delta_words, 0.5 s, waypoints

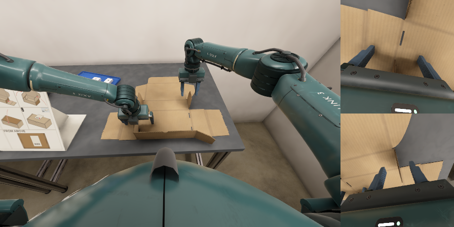R 96 411 487, 1 99 -14, 100 -1 5, 60. L -144 468 349, -1 97 25, 100 0 5, 110. Base. Head -2 50. Camera 484, 0 76 65, 100 0 0

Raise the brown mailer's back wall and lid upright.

R down 1 away 2 tipaway 0 close 38 L down 15 tipaway 0
